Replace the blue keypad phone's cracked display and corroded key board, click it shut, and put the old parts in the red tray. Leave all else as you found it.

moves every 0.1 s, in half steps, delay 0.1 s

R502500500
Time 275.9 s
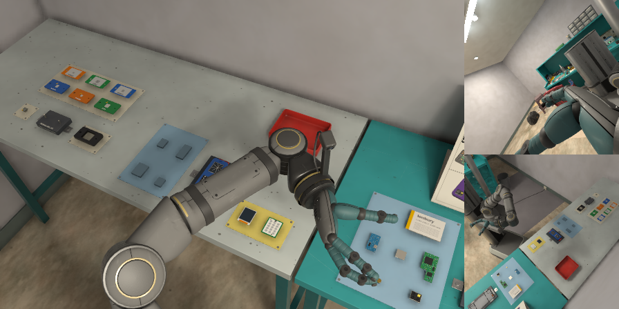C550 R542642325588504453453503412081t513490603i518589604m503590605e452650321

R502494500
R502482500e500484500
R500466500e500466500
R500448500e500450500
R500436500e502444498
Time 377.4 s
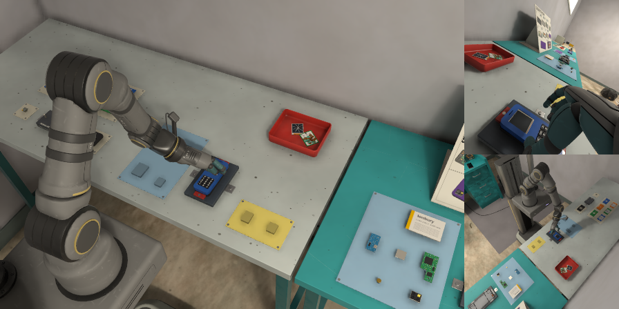C550 R469722428521593529587496450040t513504597i513576598m505536562e426612385

R486410475t501487505i500509504
R490436480t500491501i500506500
R494464489
R498484494
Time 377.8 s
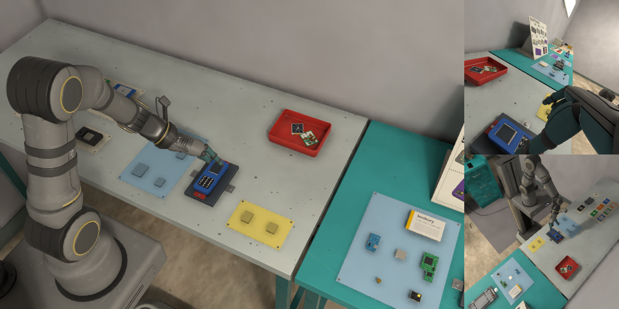C550 R467708424521593529587496451059t513490603i513587604m505537562e421605373

hold
hold
hold
hold
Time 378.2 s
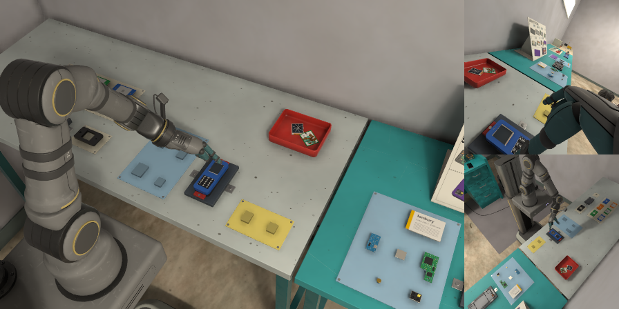C550 R467707424521593529587496450060t513490603i513587604m505537562e421605372

hold
hold
hold
hold
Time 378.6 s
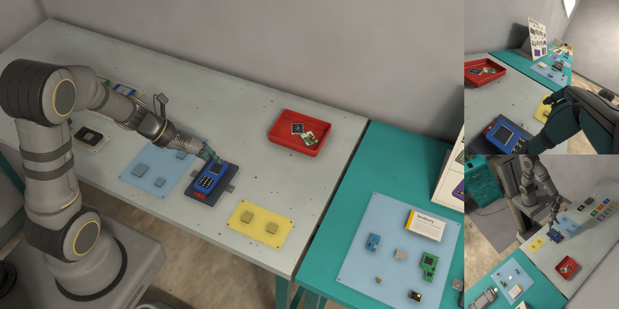C550 R467707424521593529587496450060t513490603i513587604m505537562e421605372

hold
hold
hold
hold
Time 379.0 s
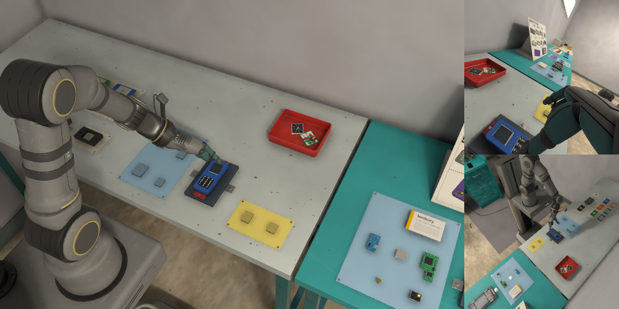C550 R467707424521593529587496450060t513490603i513587604m505537562e421605372

done
